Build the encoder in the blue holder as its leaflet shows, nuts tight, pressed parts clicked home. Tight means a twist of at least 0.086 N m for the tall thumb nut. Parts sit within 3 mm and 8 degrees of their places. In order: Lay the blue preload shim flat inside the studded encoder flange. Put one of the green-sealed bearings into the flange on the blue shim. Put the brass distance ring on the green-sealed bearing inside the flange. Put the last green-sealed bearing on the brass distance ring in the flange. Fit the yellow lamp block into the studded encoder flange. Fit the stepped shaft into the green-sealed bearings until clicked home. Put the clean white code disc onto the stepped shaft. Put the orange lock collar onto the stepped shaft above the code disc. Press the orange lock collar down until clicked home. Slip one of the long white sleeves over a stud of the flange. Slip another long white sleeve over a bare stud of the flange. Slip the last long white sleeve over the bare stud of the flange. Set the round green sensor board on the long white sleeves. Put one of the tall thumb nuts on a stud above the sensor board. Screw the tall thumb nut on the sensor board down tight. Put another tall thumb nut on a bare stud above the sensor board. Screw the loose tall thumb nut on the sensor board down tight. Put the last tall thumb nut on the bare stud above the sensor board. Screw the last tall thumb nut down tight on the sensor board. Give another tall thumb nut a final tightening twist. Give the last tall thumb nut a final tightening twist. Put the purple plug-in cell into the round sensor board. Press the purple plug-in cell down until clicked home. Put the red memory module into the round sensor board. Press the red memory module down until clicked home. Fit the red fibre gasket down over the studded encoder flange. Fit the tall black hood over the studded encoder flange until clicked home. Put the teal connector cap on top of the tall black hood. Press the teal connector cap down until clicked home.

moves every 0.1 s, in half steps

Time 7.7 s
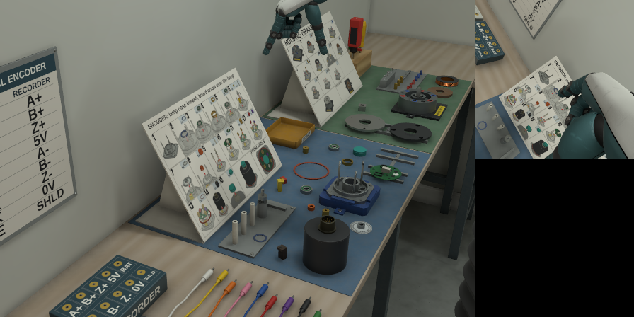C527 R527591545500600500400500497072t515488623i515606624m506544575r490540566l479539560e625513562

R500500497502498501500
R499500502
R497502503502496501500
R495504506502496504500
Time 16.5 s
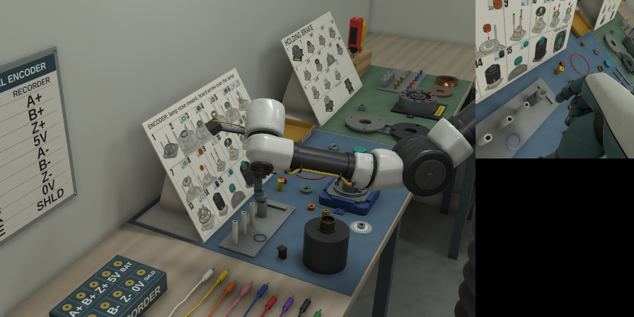C527 R511662531500600500515500599055t515499625i516594625m506544575r490540566l479539560e585633499

R504510498t500510492i500487486
R503512497t500512484i500489483
R501512498t501510484i500497492
R501514498t500504491i501497495
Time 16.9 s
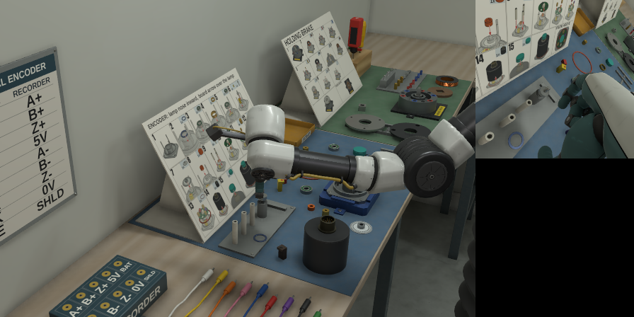C527 R511665531500600500515500599033t516514611i516579609m506544575r490540566l479539560e586634499

R501514498t499502499i500498499
R503512497t500509499i502490496m500500498r500500498l500500498
R504512498t500506498i500496498m500500499r500500499l500500499
R504512498t501513495i501490496m500500497r500500498l500500498
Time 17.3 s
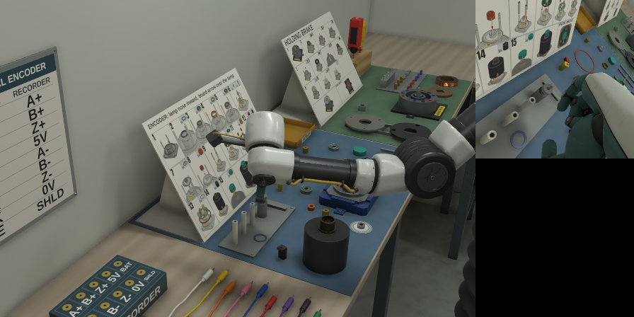C527 R511669531500600500515500599022t516521607i517572606m506544573r490540565l478539559e586635499

R501512498t500497499i499505501m500500501r500500501l500500501
R501512498
R501512498
R501512498
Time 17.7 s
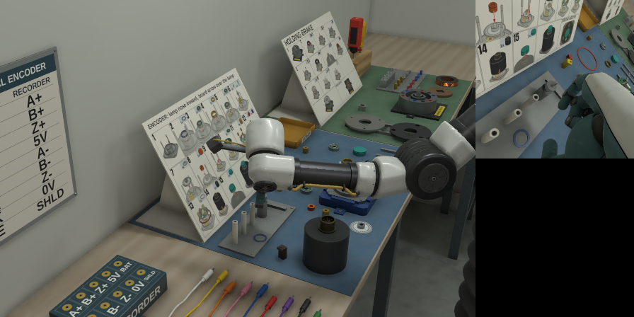C527 R511672531500600500515500599027t516519606i516576607m506544574r490540566l478539560e587635499

R501510498
R503512497501500498500
R503512497
R501512498
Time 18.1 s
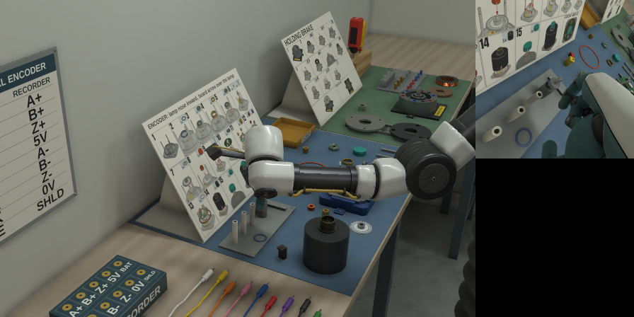C527 R511676531501600500515500599028t516518606i516577607m506544574r490540566l478539560e587635499

R501510498
R503508500
R504506498
R504504498
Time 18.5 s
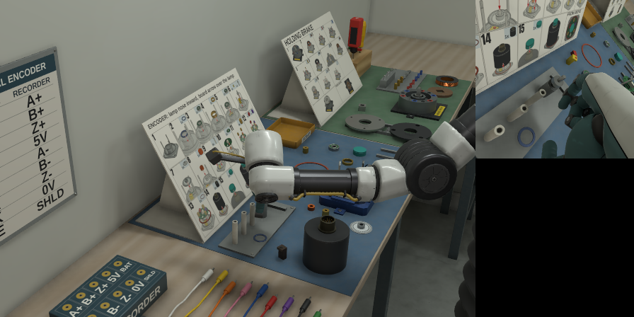C527 R511678531501600500515500599028t516518606i516577607m506544574r490540566l478539560e587635500

hold
R501498498
hold
hold
hold
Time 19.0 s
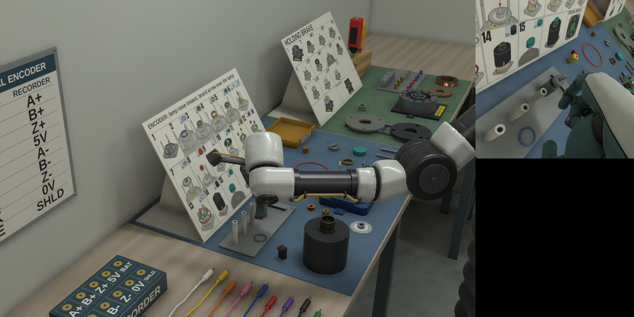C527 R511679531501600500515500599028t516518606i516577607m506544574r490540566l478539560e587635500

R503510497
R505526497500498503500
R508538496
R505542497
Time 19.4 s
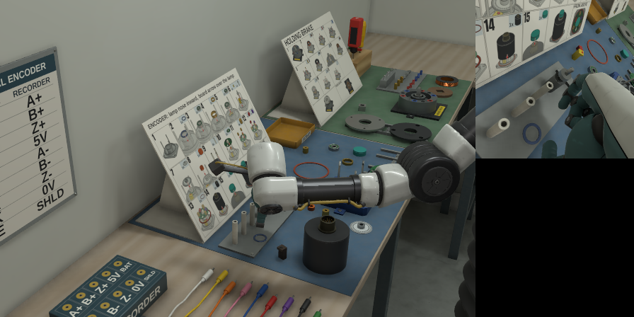C527 R511685531500600500514500599028t516518606i516577607m506544574r490540566l478539560e589637500

R503542497
R501544498
R501540498
R501538498
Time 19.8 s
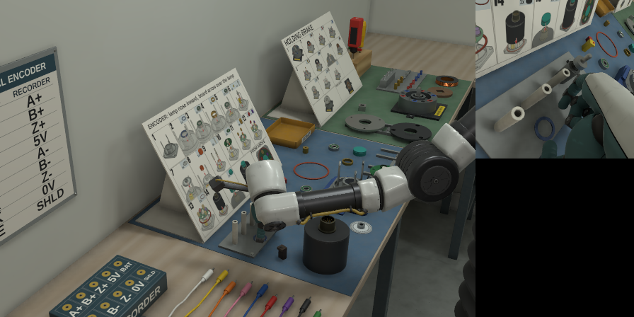C527 R511694531500600500514500599028t516518606i516577607m506544574r490540566l478539560e588637500

R503528500
R503518500
R501512498
R503510497
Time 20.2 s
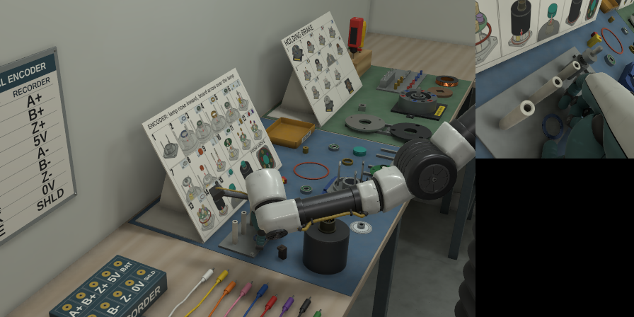C527 R511699531499600500514500599027t515518606i516577607m506544574r490540566l478539560e587636500

Rt501499500
hold
Ri500499501
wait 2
R503500497t502498501
R503492497i500500502
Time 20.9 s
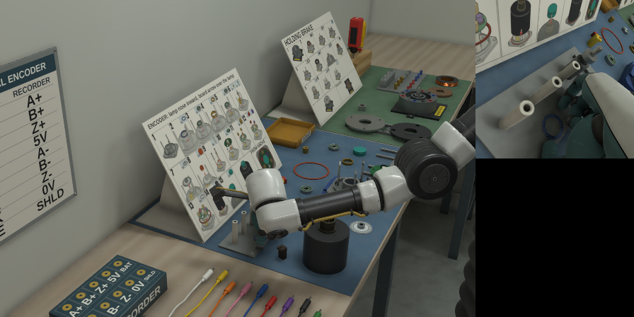C527 R511698531499600500514500599028t516518606i516576607m506544574r490540566l478539560e587636501

hold
R501494496
Rt499501499i500500499
R503498497
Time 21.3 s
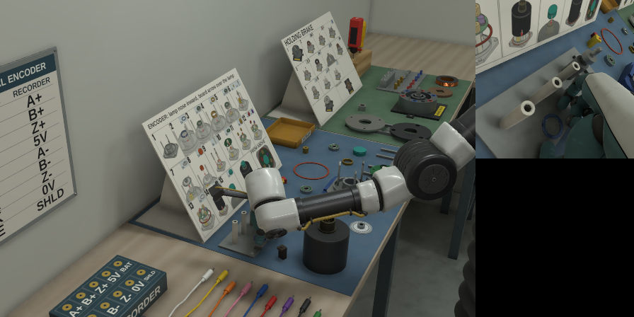C527 R511698531499600500514500599029t517516607i516576609m506544574r490540566l478539560e587636500

hold
hold
hold
Rt500505500i500495500
hold
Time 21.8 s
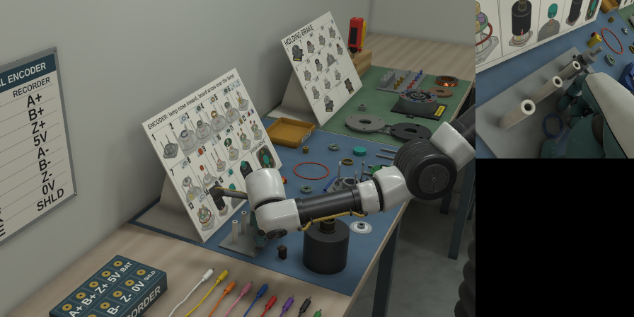C527 R511698531500600500514500599024t516520606i516574608m506544574r490540566l478539560e587636500

Ri501495500
Ri501495500
Rt501501500i501495500
Rt501500500i500495500
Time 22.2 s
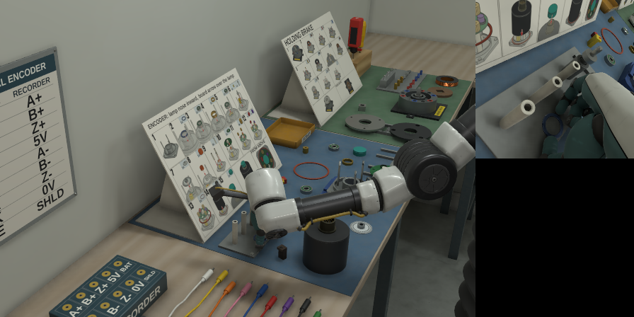C527 R511698531499600500514500599018t517523606i518567608m506544574r490540566l478539560e587636500

Rt500496500i500495500
Ri500495500
Ri500495500
Ri501495500
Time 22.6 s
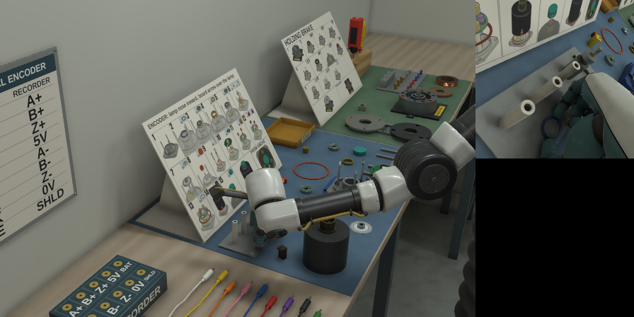C527 R511698531500600500514500599019t517519606i518562608m506544574r490540566l478539560e587636500

Ri501495500
Ri501495500
Rt500502500i500499499
Rt500505499i500497498m500500498r500501498l501500498
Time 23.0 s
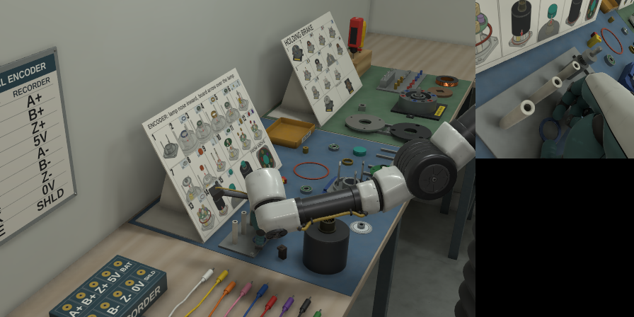C527 R511698531499600500514500599018t517519607i518560609m506544574r490540566l478539560e587636500

Rm500500497r500500497
Rt500505498i501495497m500500497r500500497l501500497
Rm500500497r500500497
Rm500500497r500500497l501500497
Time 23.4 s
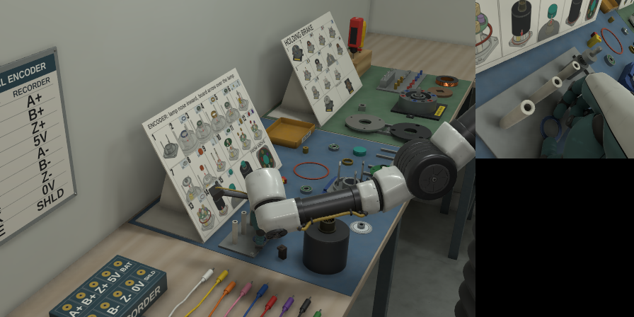C527 R511698531499600500514500599017t517521607i518562609m507544570r490540562l479539556e587636500

hold
Rt500502499i501493497m500500497r500500497l500500498
hold
Rm500500497r500501498l500501498
hold
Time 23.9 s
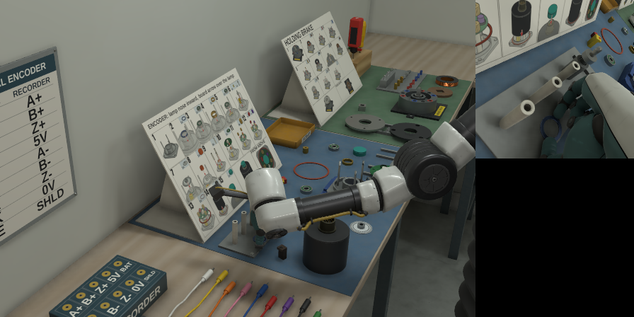C527 R511698531499600500514500599017t517521607i518562609m507544566r490540559l479539554e587636500

hold
R503490497m500500499r499501499l500501499
R503482497
R501468498
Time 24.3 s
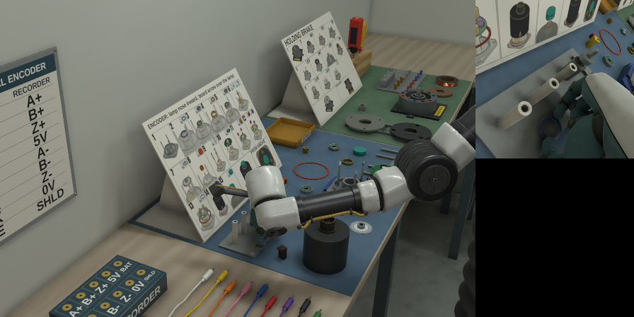C527 R511696531500600500514500599017t517521607i518562609m507544565r490541558l479541552e588636500

R503456500
R504448501
R507446503500498500500
R514454508500496497500
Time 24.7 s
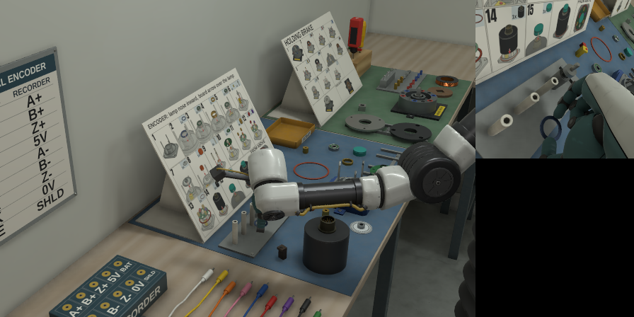C527 R512686532499600500513500599017t517521607i518562609m507544565r490541558l479541552e589637500

R525464517500492497500
R537474527500488497500
R548480536499484494500
R561480546501480493500
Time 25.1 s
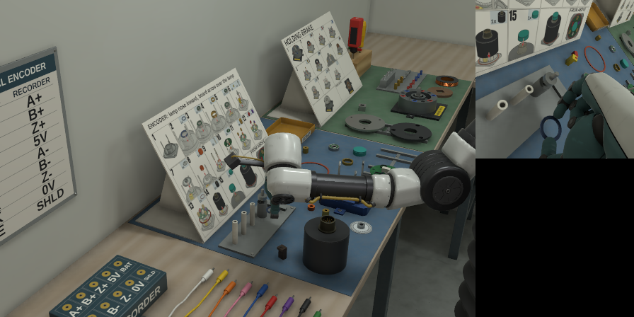C527 R520682538503600500503500600017t517521607i518562609m507544565r490541558l478541552e596643503

R573476556501476493500
R579474561501472493500
R582474563502472491500
R584474565503472490500t498503498r500501500
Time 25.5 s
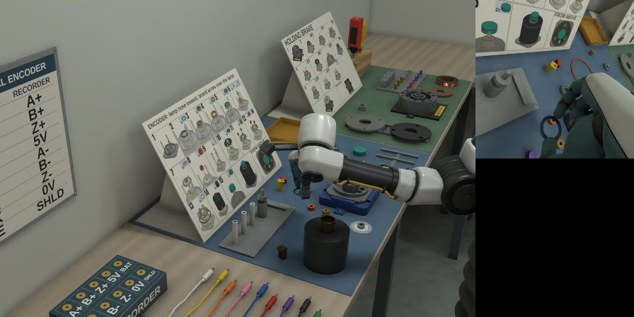C527 R537677552508600501484500599017t517521607i518562609m507544565r490542558l478541552e611652513

R584474565502472491500
R584474565502472491500
R584474565503472493500
R579474561503472493500
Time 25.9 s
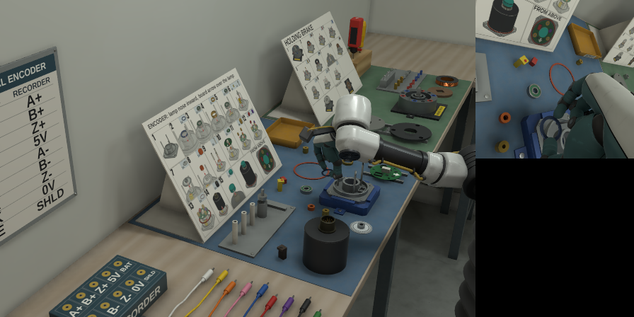C527 R552673564513599505466500594017t516521607i518562609m507544565r490542558l479541552e629655531

R575476557503474493500
R564478548503478493500
R551482538502482494500
R537490527503488497500
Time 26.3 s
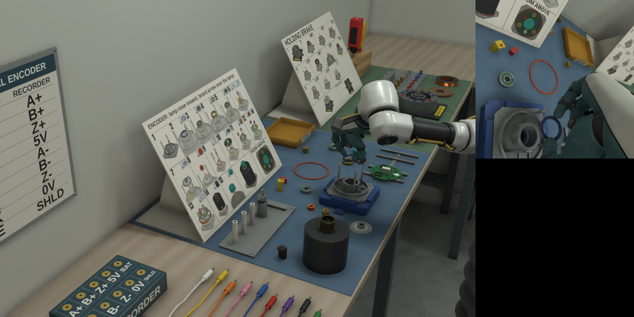C527 R567669576516598510450500587017t516521607i518562609m507544565r490542558l479541552e647644557

R525498517503492497500
R512508507
R506514502500498497500
R501512498
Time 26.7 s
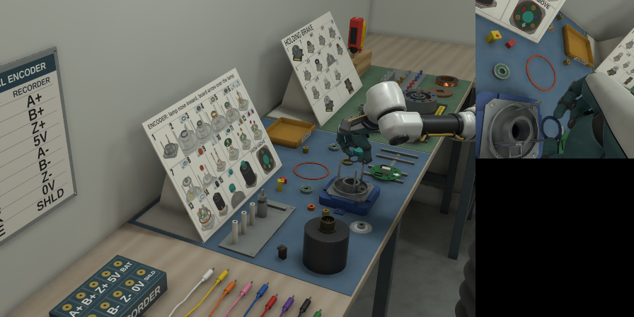C527 R570671578518598511447500585017t516521607i518562609m507544565r490542558l479541552e653638565

R498504499
hold
hold
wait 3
R495498496
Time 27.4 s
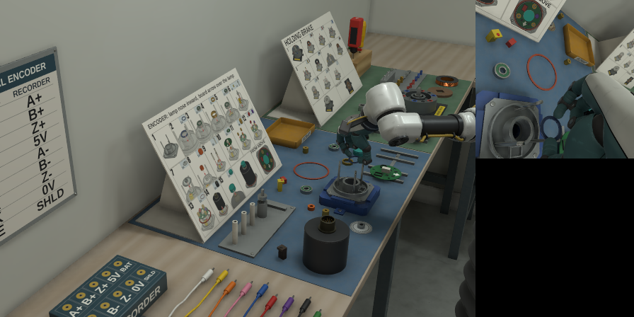C527 R570671578518598511447500585017t516521607i518562609m507544565r490542558l479541552e653638565

R494498495
R495498496
hold
hold
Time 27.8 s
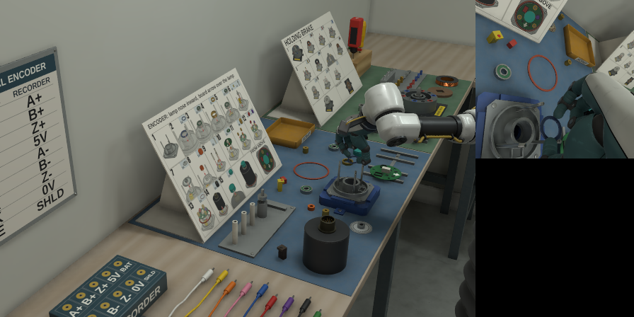C527 R569671578518598511447500585017t516521607i518562609m507544565r490542558l479541552e652639564

R498506499
R498516499503500500500
R498530499
R500538497
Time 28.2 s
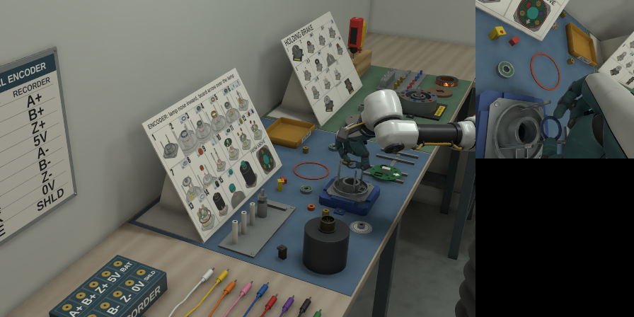C527 R569676578518598512447499585017t516521607i518562609m507544565r490542558l479541552e653642560

R500536497
R500528497
hold
R498504499
